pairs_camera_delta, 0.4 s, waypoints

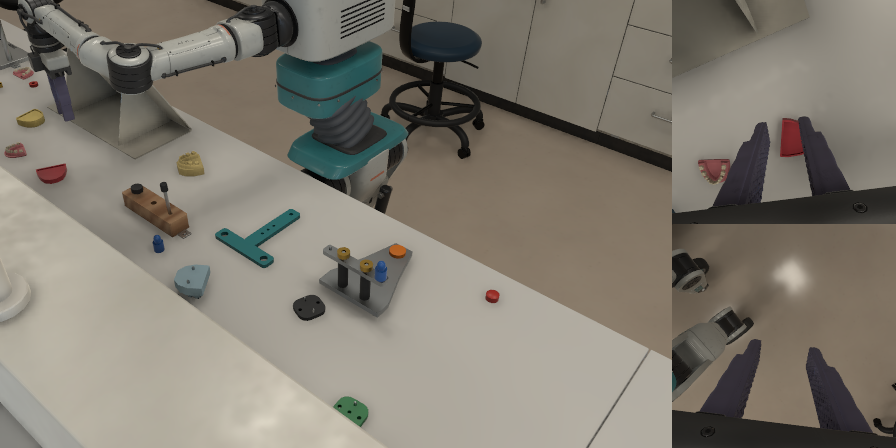R -108 -602 2028, -1 78 62, -8 -62 78, 49. L -658 -273 1632, -1 78 63, 59 51 -63, 32. Base. Camera 966, 1 -78 -62

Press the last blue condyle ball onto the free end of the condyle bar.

R: position x=+0 y=+0 z=+0 | L: position x=-29 y=+46 z=+13 rotation rx=+0.4 ry=-29.2 rz=-23.6 grip=+59 | base forward=+0 left=+0 turn_left=+0.0
